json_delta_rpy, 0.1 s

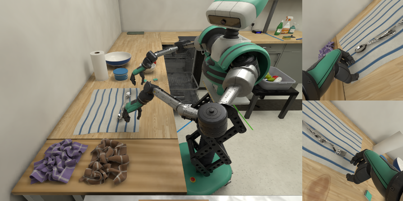R 517 -185 987, -1 0 -100, 100 2 -1, 37, tips 15 20 124, 21 72 126, 4 72 125, -12 72 122, -27 76 109. L 516 172 965, 0 0 -100, -100 -1 0, 36, tips 15 -20 124, 20 -71 125, 4 -72 125, -12 -72 121, -27 -75 109. Base. Camera 397 856 1557, 2 -82 -57, -100 -2 -1

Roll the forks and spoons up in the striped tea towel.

{"right": {"position": {"x": 1.0, "y": 1.0, "z": -2.7}, "grip": 0.34, "index": {"index_x": 0.0, "index_y": -1.5, "index_z": 0.1}, "middle": {"middle_x": 0.0, "middle_y": -1.6, "middle_z": 0.1}, "ring": {"ring_x": 0.0, "ring_y": -1.5, "ring_z": 0.1}}, "left": {"position": {"x": 0.0, "y": 0.1, "z": -1.5}, "grip": 0.33, "middle": {"middle_x": 0.0, "middle_y": 1.8, "middle_z": 0.1}, "ring": {"ring_x": 0.0, "ring_y": 1.8, "ring_z": 0.1}}}
